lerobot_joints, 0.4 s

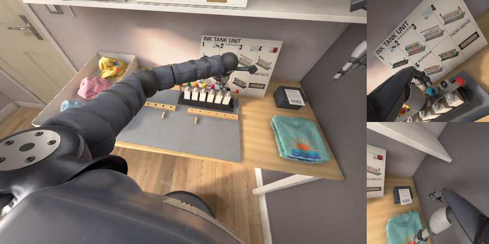R joints 97 34 -81 72 -122 87 -118, 701 -259 342, 0 0 -100, 89 -46 0, 96, tips 15 -12 123, 21 106 124, 4 106 125, -13 107 122, -28 104 102. L joints 70 18 -73 68 35 -76 66, 703 111 127, 0 0 -100, -96 -28 0, 26, tips 14 -27 124, 24 -68 126, 6 -67 125, -10 -41 62, -21 -39 56. Torso joints 720. Base. Head 27 56. Camera 114 32 619, 50 25 -83, 46 -89 0
{"right_j1.pos": 97.4, "right_j2.pos": 34.2, "right_j3.pos": -81.2, "right_j4.pos": 71.6, "right_j5.pos": -121.6, "right_j6.pos": 87.2, "right_j7.pos": -118.1, "right_grip.pos": 100, "right_thumb_x.pos": 15.0, "right_thumb_y.pos": -12.0, "right_thumb_z.pos": 123.1, "right_index_x.pos": 21.1, "right_index_y.pos": 105.7, "right_index_z.pos": 124.2, "right_middle_x.pos": 4.0, "right_middle_y.pos": 106.3, "right_middle_z.pos": 125.3, "right_ring_x.pos": -12.5, "right_ring_y.pos": 106.7, "right_ring_z.pos": 121.6, "right_little_x.pos": -28.1, "right_little_y.pos": 104.4, "right_little_z.pos": 102.2, "left_j1.pos": 69.9, "left_j2.pos": 18.0, "left_j3.pos": -72.8, "left_j4.pos": 68.0, "left_j5.pos": 34.8, "left_j6.pos": -76.1, "left_j7.pos": 66.5, "left_grip.pos": 27, "left_thumb_x.pos": 14.3, "left_thumb_y.pos": -26.8, "left_thumb_z.pos": 124.4, "left_index_x.pos": 23.8, "left_index_y.pos": -67.6, "left_index_z.pos": 125.8, "left_middle_x.pos": 5.7, "left_middle_y.pos": -67.5, "left_middle_z.pos": 125.3, "left_ring_x.pos": -10.4, "left_ring_y.pos": -41.0, "left_ring_z.pos": 61.5, "left_little_x.pos": -21.2, "left_little_y.pos": -39.0, "left_little_z.pos": 55.7, "t1.pos": 720.1, "forward.pos": 0.0, "left.pos": 0.0, "turn_left.pos": 0.0, "pan.pos": 27.1, "tilt.pos": 56.0}

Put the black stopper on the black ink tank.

{"right_j1.pos": 97.4, "right_j2.pos": 34.2, "right_j3.pos": -81.2, "right_j4.pos": 71.7, "right_j5.pos": -121.6, "right_j6.pos": 87.2, "right_j7.pos": -118.1, "right_grip.pos": 100, "right_thumb_x.pos": 14.9, "right_thumb_y.pos": -12.0, "right_thumb_z.pos": 123.1, "right_index_x.pos": 21.1, "right_index_y.pos": 105.6, "right_index_z.pos": 124.2, "right_middle_x.pos": 3.9, "right_middle_y.pos": 106.3, "right_middle_z.pos": 125.3, "right_ring_x.pos": -12.6, "right_ring_y.pos": 106.7, "right_ring_z.pos": 121.6, "right_little_x.pos": -28.2, "right_little_y.pos": 104.3, "right_little_z.pos": 102.2, "left_j1.pos": 70.9, "left_j2.pos": 20.1, "left_j3.pos": -71.7, "left_j4.pos": 71.5, "left_j5.pos": 35.8, "left_j6.pos": -78.7, "left_j7.pos": 66.2, "left_grip.pos": 31, "left_thumb_x.pos": 15.5, "left_thumb_y.pos": -23.9, "left_thumb_z.pos": 124.4, "left_index_x.pos": 23.8, "left_index_y.pos": -67.7, "left_index_z.pos": 125.3, "left_middle_x.pos": 6.7, "left_middle_y.pos": -68.1, "left_middle_z.pos": 125.3, "left_ring_x.pos": -10.3, "left_ring_y.pos": -41.3, "left_ring_z.pos": 64.8, "left_little_x.pos": -21.3, "left_little_y.pos": -39.1, "left_little_z.pos": 58.4, "t1.pos": 720.1, "forward.pos": 0.0, "left.pos": 0.0, "turn_left.pos": 0.0, "pan.pos": 27.1, "tilt.pos": 56.0}
